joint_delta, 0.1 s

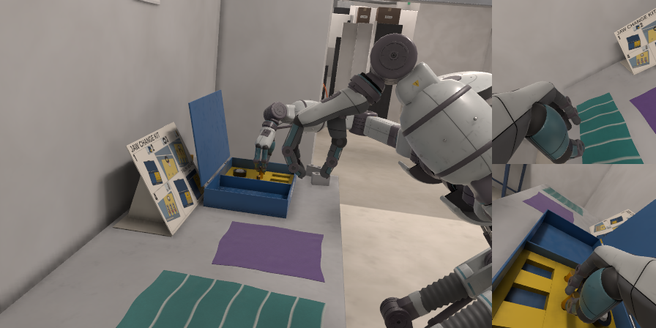R joints 124 79 -84 100 119 -65 -49, 687 -421 74, 4 5 -100, 43 90 6, 6, tips 22 42 153, 34 67 154, 9 71 155. L joints 122 77 -43 102 83 -99 21, 642 526 357, 0 0 -100, -100 0 0, 29, tips 22 -33 154, 34 -82 155, 9 -82 155. Torso joints 291. Base. Camera 795 1386 598, -2 -96 -27, -100 0 8

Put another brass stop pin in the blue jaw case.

R487501498500498512492494t499515495i499495498m500490496 L500500500500500500500499t500500500i500500500m500500500 B500500500
